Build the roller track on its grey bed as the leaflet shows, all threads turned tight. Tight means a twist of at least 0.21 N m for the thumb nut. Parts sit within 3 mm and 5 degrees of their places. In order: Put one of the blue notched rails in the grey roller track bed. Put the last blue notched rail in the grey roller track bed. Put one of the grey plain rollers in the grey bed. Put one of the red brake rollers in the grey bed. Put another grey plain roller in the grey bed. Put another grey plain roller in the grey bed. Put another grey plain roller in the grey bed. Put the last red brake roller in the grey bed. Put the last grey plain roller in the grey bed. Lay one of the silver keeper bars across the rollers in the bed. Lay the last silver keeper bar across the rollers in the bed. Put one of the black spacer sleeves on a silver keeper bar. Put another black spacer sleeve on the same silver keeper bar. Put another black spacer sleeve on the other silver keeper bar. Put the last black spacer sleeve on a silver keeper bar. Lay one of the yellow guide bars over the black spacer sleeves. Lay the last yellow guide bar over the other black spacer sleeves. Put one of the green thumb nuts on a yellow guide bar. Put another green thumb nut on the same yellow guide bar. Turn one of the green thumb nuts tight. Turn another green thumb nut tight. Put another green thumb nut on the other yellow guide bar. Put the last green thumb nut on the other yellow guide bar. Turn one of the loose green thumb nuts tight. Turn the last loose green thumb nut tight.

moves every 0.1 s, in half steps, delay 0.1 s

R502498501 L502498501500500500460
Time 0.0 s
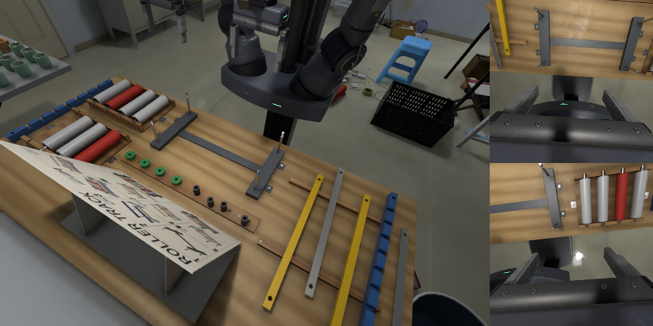C551 R449576432500600500414500551110e475500504 L513571390500600500414500551110e587499413

R491506485500494500500 L513506488500500500460
R474516463500482500500 L533520466500500500460
R457528441500470500500 L550532443500500500460
R445538428500462500500 L561538430500500500460
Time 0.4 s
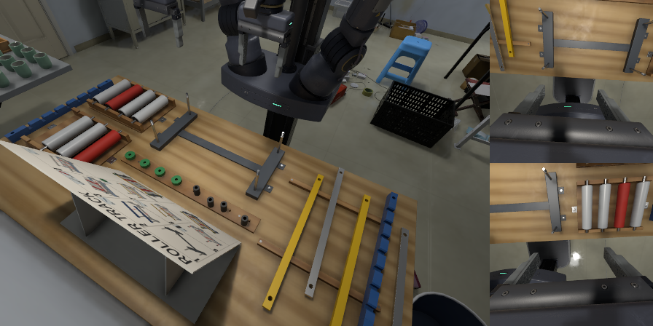C551 R445579427500600500410500543110e472501500 L517574385500600500414500551082e588499412

R443544424499456502500 L567542426500500500460
R443544424499454502500 L568542424500500500472
R451538436499460502500 L568540424
R463528452500470500500 L565540425
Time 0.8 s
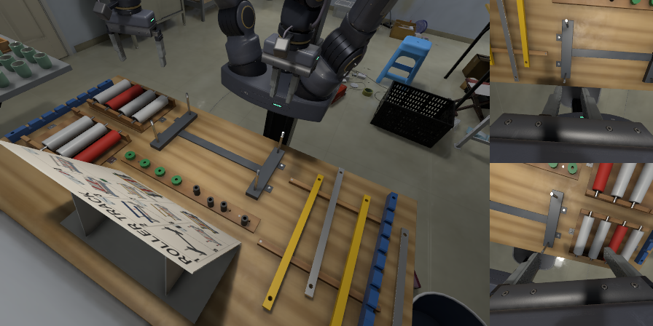C551 R433588410500600501401500512110e459506482 L531583369500600500414500551032e593500410

R477516471497480501500 L571542423
R491506490 L568540424500502500500
R500500500 L568540424
L567540422
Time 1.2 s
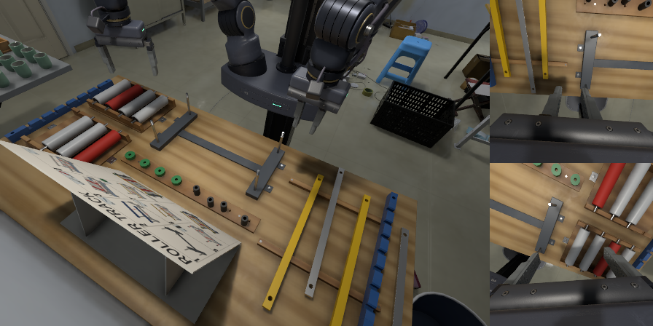C551 R428591405500600500400500500110e454510476 L545592352500600501414499551032e594502406

L567540422
L566538423497500501500
L565538425
L567540422
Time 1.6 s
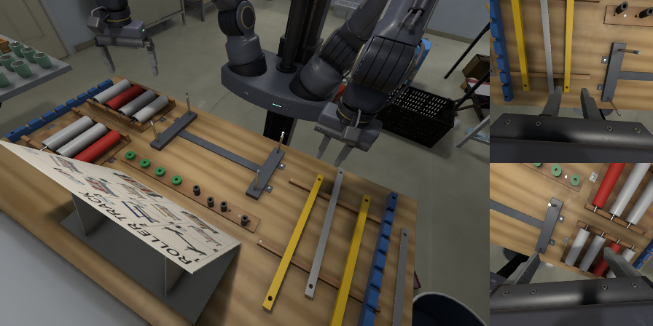C551 R428591405500600500400500501110e454510476 L559601335499600500414499552032e593506397

L565542425
L565542425
L565542425498502499500
L565544425
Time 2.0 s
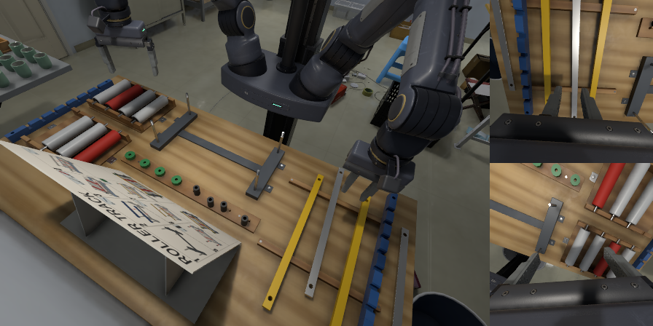C551 R428591405500600500400500501110e454510476 L573611318500600500414499552032e593513386

L565546427
L567548428
L558546437
L551544445
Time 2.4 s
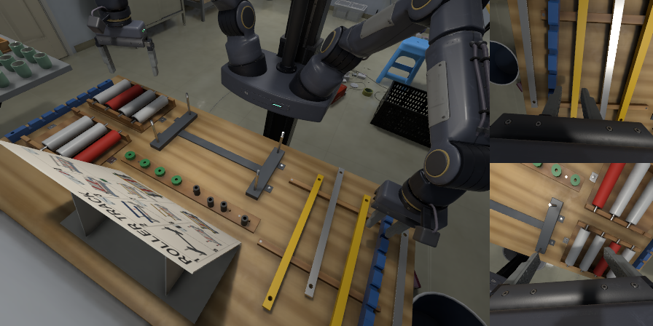C551 R428591405500600500400500501110e454510476 L587621302500600500415500552032e595526373

L536544461
L515538485
L503526497
L499510502
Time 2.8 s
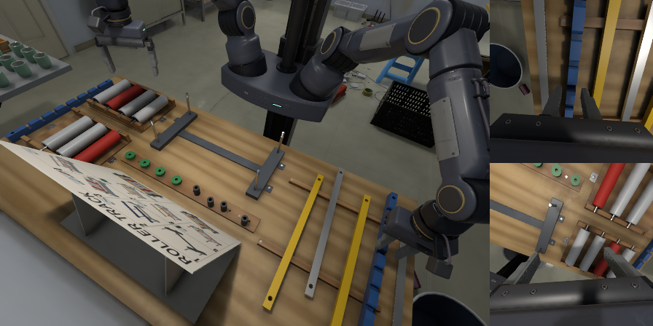C551 R428591405500600500400500501110e454510476 L594630294500600500415500552032e597537366

hold
hold
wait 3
R498498504 L500496504
hold
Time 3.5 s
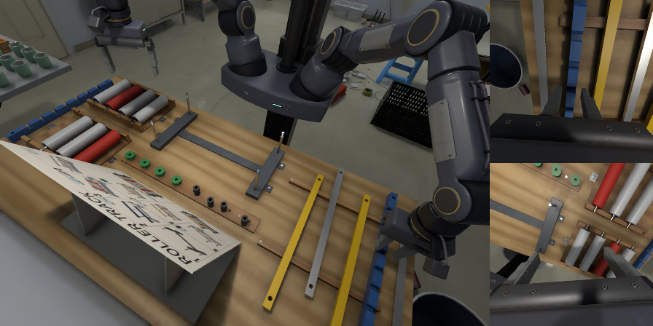C551 R428591405500600500400500501110e454510476 L593631294500600500415500552032e596538365

R501496503
R501498503
hold
L501502503
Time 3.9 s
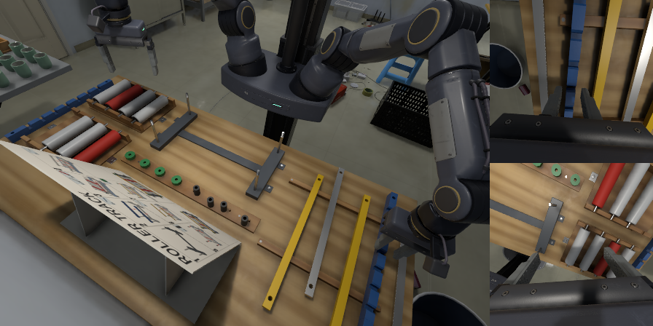C551 R428591405500600500400500501110e454510476 L594631295500600500415500552032e597537365

L500520504
L500536504500502500500
L501538503
L502528501500500500500
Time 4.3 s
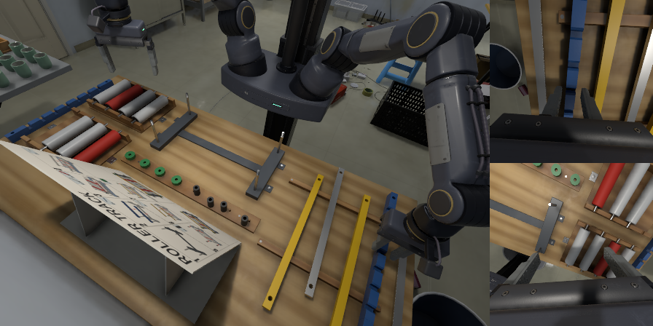C551 R428591405500600500400500501110e454510476 L594635295500600500415500553032e597539364

L501514503
hold
L501498503
hold
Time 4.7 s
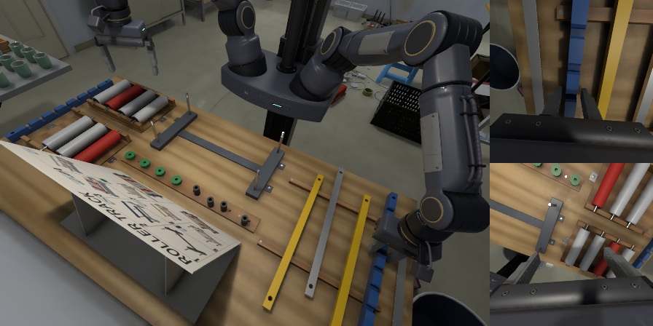C551 R428591405500600500400500501110e454510476 L594639295500600500415500553032e597541363

L499498502500500500468
hold
hold
hold
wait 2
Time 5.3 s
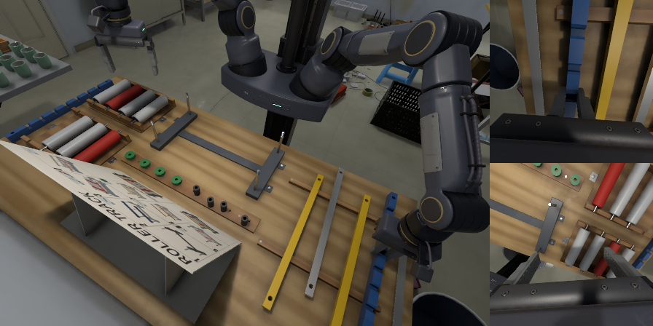C551 R428591405500600500400500501110e454510476 L594639295500600500415500553018e596541363

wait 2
L496472505500498500500
L487448510500494500500
L463432522498484499500
L436436539500474500500
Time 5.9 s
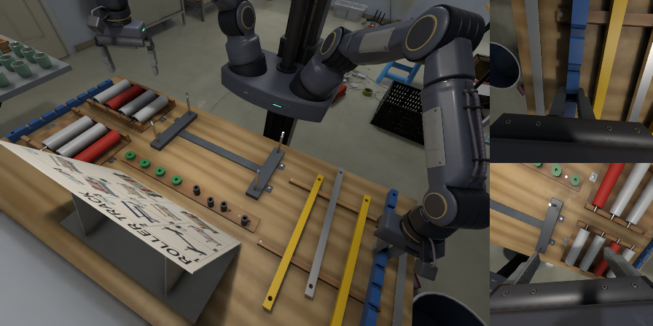C551 R428591405500600500400500501110e454510476 L593634296500600500414500551018e596538365

L420440547500468500500
L415446549500466500500
L414452551500466500500
L411456554500466500500
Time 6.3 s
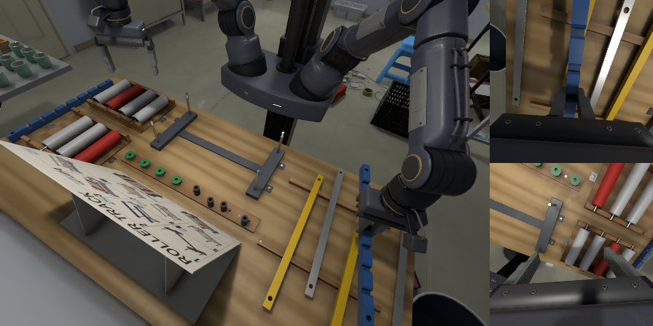C551 R428591405500600500400500501110e454510476 L577623305500600500405500530018e589526373

L411460554502464501500
L408464555502464501500
L409468553500464500500
L408472555500464500500
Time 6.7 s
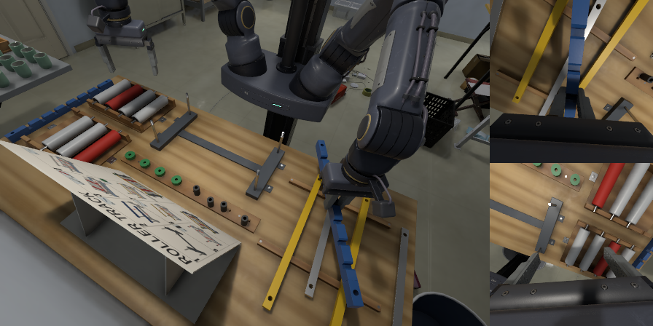C551 R428591405500600500400500501110e454510476 L557615316500600500400500503018e580518381

L405476556500464500500
L405480556500464500500
L405486556500464500500
L408488555500466500500
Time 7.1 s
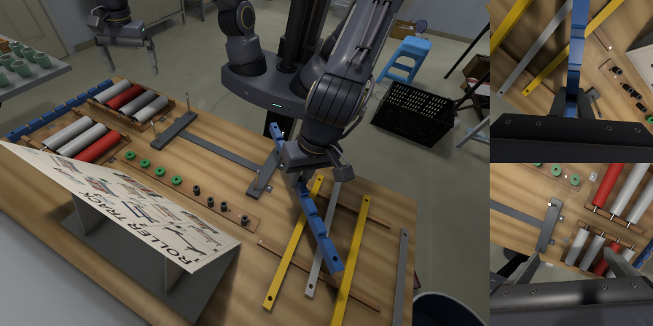C551 R428591405500600500400500501110e454510476 L537610328500600500403500475018e571513388

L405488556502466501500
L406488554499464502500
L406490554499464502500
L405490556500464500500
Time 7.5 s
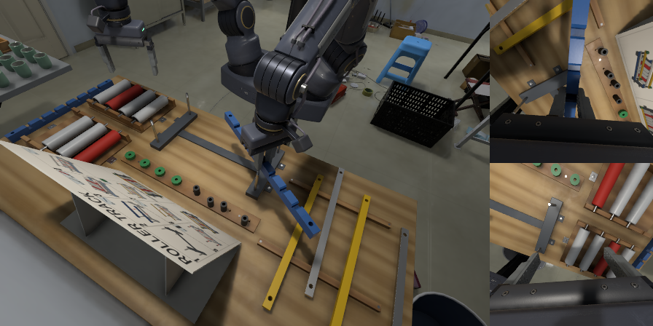C551 R428591405500600500400500501110e454510476 L517608339500600500414500450018e560513394

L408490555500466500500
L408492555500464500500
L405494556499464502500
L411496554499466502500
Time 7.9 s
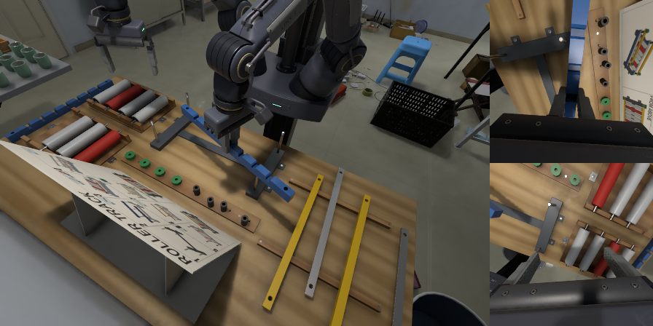C551 R428591405500600500400500501110e454510476 L496607351500600500431500428018e547515401

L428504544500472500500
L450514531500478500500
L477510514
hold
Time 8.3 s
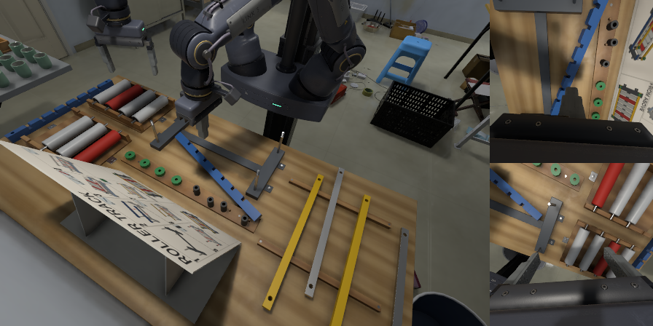C551 R428591405500600500400500501110e454510476 L480608361500600500448500415000e537520406

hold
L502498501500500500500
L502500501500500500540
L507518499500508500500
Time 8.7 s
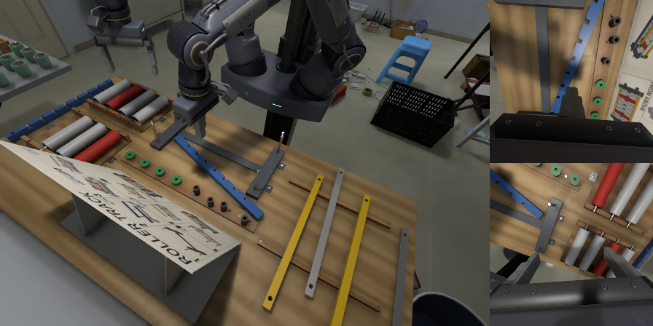C551 R428591405500600500400500501110e454510476 L479609361500600500449500414000e536520407

L513542495498516499500
L515564491498524499500
L518578488498528499500
L518580488499528497500
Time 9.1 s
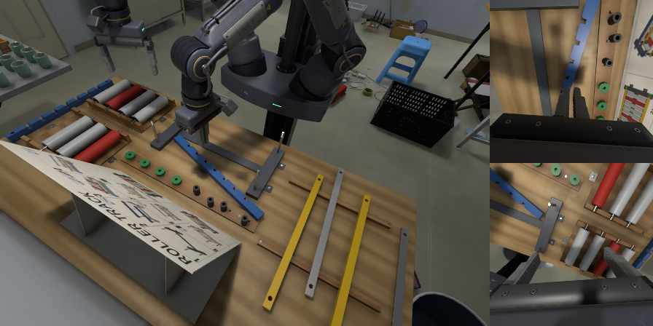C551 R428591405500600500400500501110e454510476 L480617360500600499440499420013e535522404

L514570493498524499500
L509554495498514499500
L505538498
L502520501
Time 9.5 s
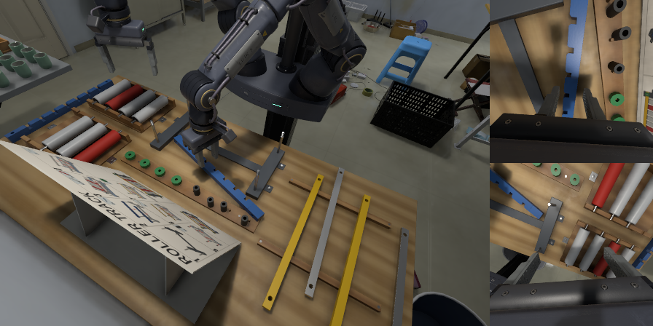C551 R428591405500600500400500501110e454510476 L483632358502600498427500431040e532528400

hold
hold
hold
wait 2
L504498500
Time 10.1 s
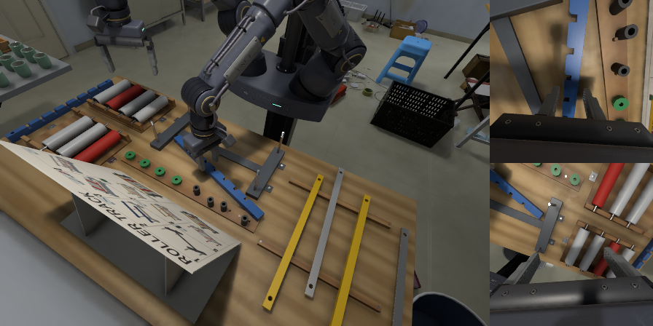C551 R428591405500600500400500501110e454510476 L483635358502600498428500431040e531530399

L505498498
hold
hold
hold
L501514503
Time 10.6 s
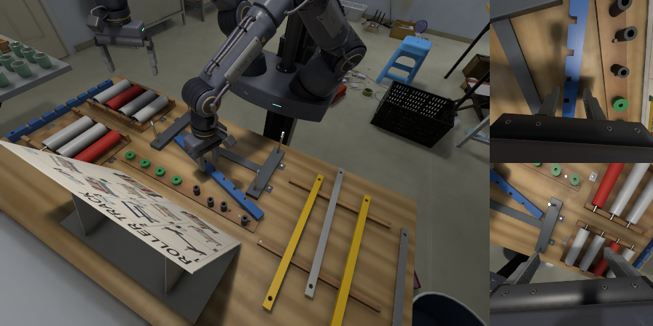C551 R428591405500600500400500501110e454510476 L483635358502600498428500431040e531530399

L501530503502502501500
L503534503
L504526502499500502500
L504516502
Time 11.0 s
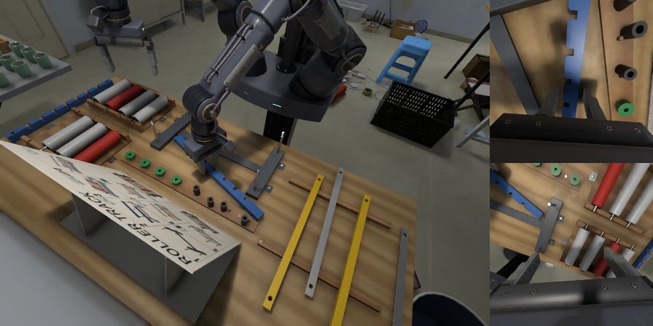C551 R428591405500600500400500501110e454510476 L483640358502600499427500432040e530532398

hold
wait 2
L502498501500500500460
hold
L502498501
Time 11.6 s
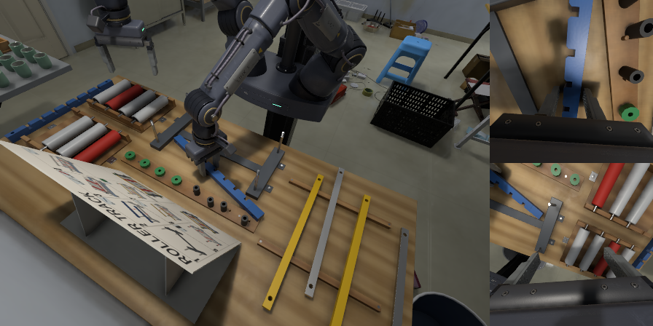C551 R428591405500600500400500501110e454510476 L483642358501600498427500432040e529533398

hold
hold
hold
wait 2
R530498500500514489460 L503472499
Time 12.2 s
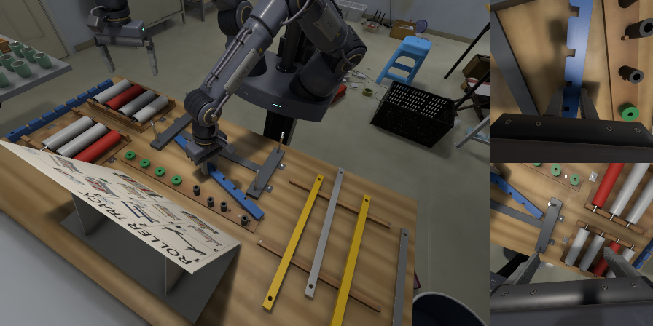C551 R428591405500600500400500501110e454510476 L483642358501600498427499432026e529533398

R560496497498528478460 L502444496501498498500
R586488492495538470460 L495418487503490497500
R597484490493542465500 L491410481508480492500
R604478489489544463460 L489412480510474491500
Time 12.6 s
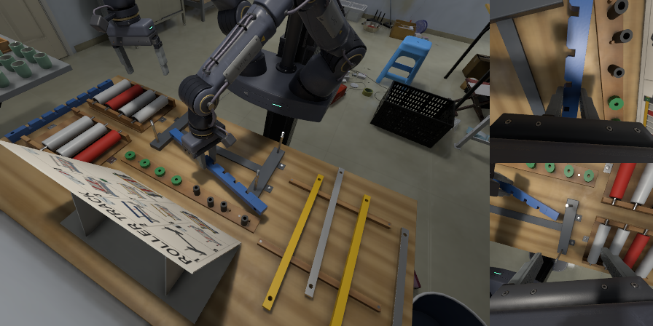C551 R441590404517599495404517522093e455509477 L482630356503600501431503428026e531530399

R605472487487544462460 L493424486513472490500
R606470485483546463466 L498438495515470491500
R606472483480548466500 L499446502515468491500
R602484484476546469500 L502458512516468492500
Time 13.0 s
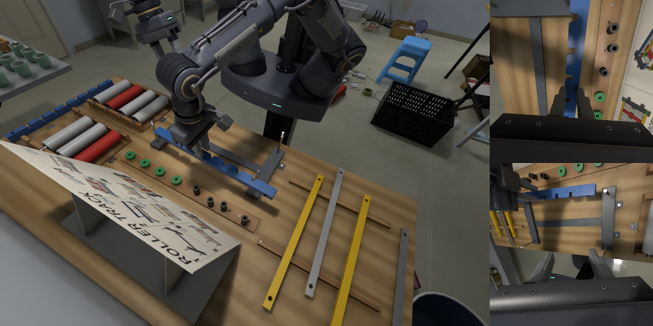C551 R463585400538589476425545548052e460505484 L481615354509599512449515415009e531531397

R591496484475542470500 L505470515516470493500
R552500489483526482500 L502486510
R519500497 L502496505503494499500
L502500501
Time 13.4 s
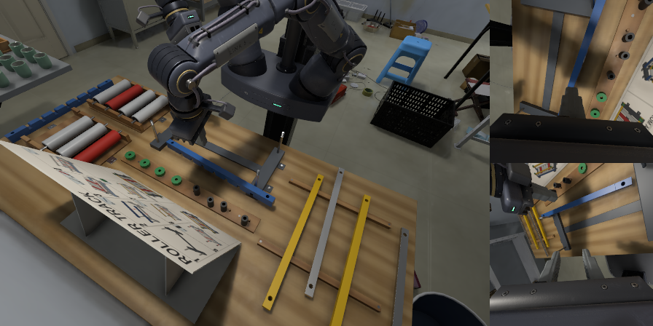C551 R478584398543578454447563557037e466502493 L481609356510597522465524409000e531534394

hold
hold
L505528509488512504532
L507558516475524507500
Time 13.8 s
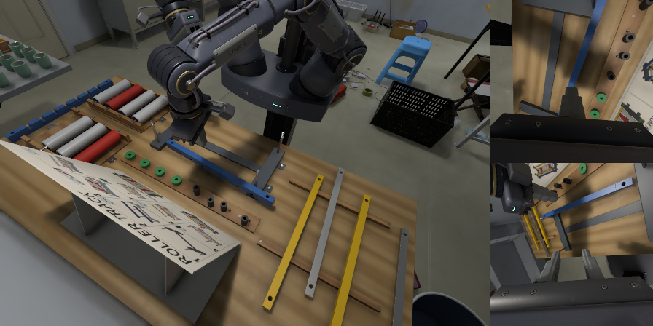C551 R478584398543578454447563557037e466502493 L481610356510597521465523409000e531534394

L507578520468532510500
L506580518469532511500
L505568513480522507500
L503542503
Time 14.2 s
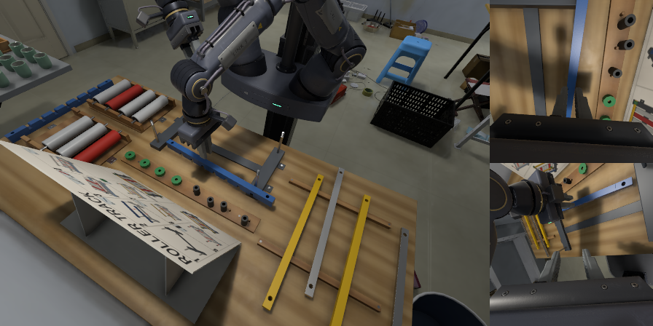C551 R478584398543578454446563557037e466502493 L482627360505600499444502417019e530528403

L502522501497500501500
hold
hold
L502498501
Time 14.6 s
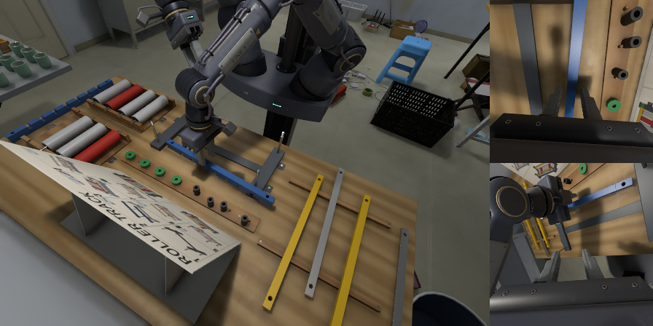C551 R478584398543578454446563557037e466502493 L482631360505600496444500417032e529529404

L502502501
L500514500
L500526500
L502532501
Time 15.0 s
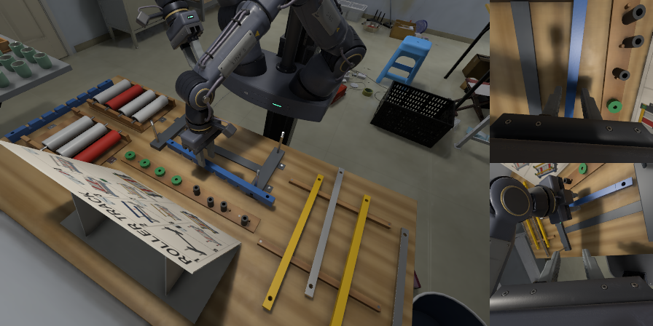C551 R478584398543578454446563557037e466502493 L481634360505600496444500417032e528530403

L504530502
L503526499
L503522499
L502512501
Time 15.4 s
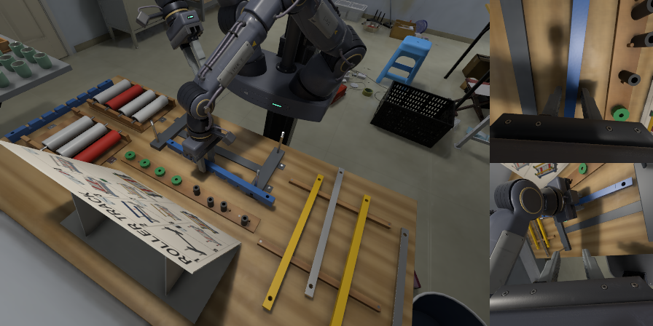C551 R478584398543578454446563557037e466502493 L482640360505600496444500417032e526533402

L502502501
hold
hold
L502498501499500502468
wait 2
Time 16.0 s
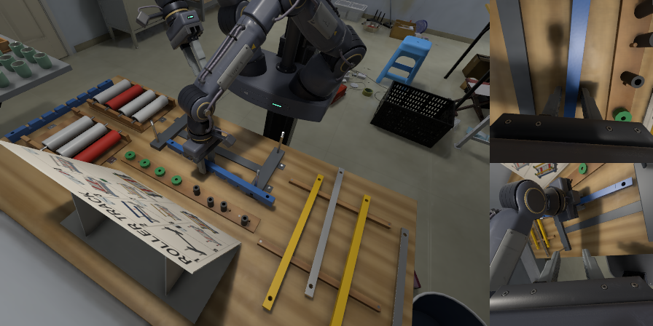C551 R478584398543578454446563557037e466502493 L482641360504600496444499417032e526534402

hold
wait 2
L502498501500500500500
hold
hold
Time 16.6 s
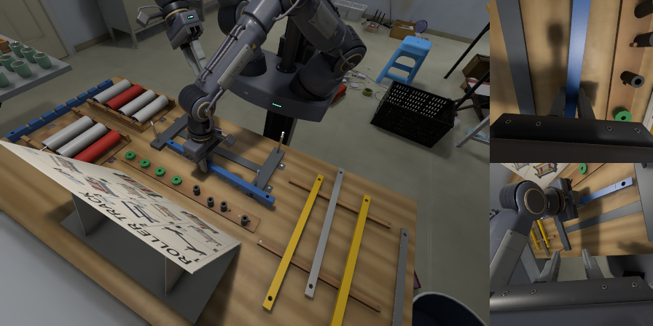C551 R478584398543578454446563557037e466502493 L481641360504600496444499417018e526534402

L501482498
L500468496
L499458493
L500462496
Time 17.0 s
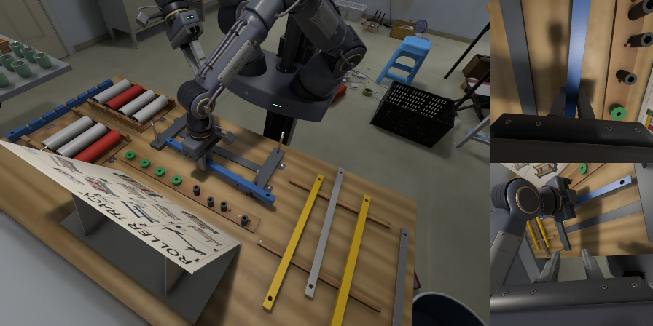C551 R478584398543578454446563557037e466502493 L481637359504600497444499417018e527532402

L499474497
hold
hold
hold
R499500502497500497500 L504480500495506502500
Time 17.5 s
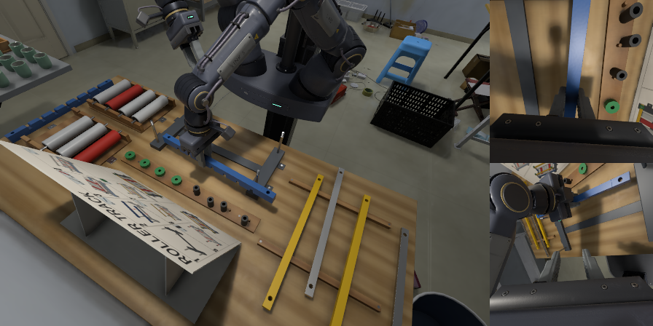C551 R478584398543578454446563557037e466502493 L481634358504600497444499417018e528531403

R494500504493498495500 L505464498489512506500
R491502507492496492500 L506458500485518511500
R491502507491494490500 L508462501481524516500
R489504506489494489500 L509462499479526519500
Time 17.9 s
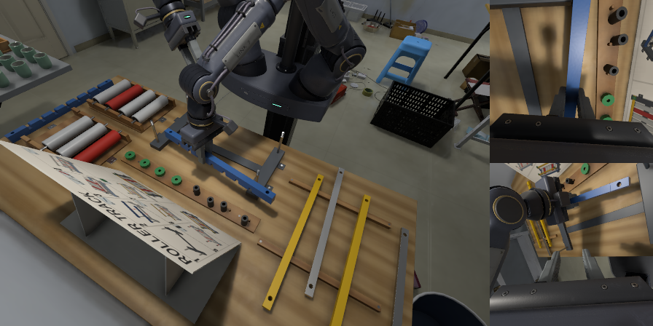C551 R477584398546575452448567553037e465503493 L481628358498599490437491423018e532525405

R489504506487494488500 L507462503481524520500
R490504504487494488500 L508462506481524520500
R490502502488494487500 L510462508483526521500
R493502501490494487500 L513464512485524522500
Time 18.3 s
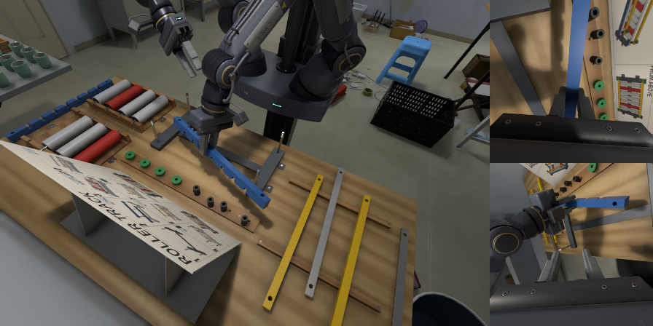C551 R474585399555566448452575545037e462504492 L482621358480595477426470439018e542515409

R496504500489494489500 L516464513485524522500
R498504499487494488500 L518462520486526523500
R499504497488496487500 L522462526487526525500
R500504496490494487500 L530464538489526526500
